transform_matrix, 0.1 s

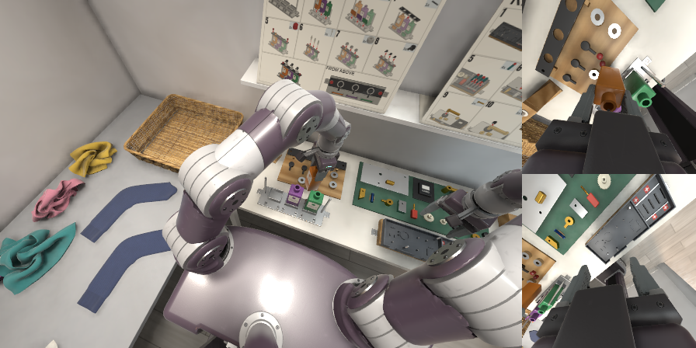R 376 -394 216, 1 1 -100, -53 -85 -1, 74. L 452 -22 166, 0 0 -100, -87 -48 0, 49. Base. Camera 6 22 824, 47 19 -86, 36 -93 0
right matrix: 0.845 -0.534 0.005 0.376 -0.534 -0.845 0.006 -0.394 0.001 -0.008 -1.000 0.216; gripper: 0.074
left matrix: 0.484 -0.875 0.005 0.452 -0.875 -0.484 -0.005 -0.022 0.006 -0.002 -1.000 0.166; gripper: 0.049
base: 0.000 0.000 0.000

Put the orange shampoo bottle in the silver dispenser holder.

right matrix: 0.845 -0.534 0.006 0.376 -0.534 -0.845 0.005 -0.394 0.002 -0.008 -1.000 0.216
left matrix: 0.725 -0.689 0.000 0.452 -0.689 -0.725 0.005 0.011 -0.003 -0.004 -1.000 0.166; gripper: 0.038
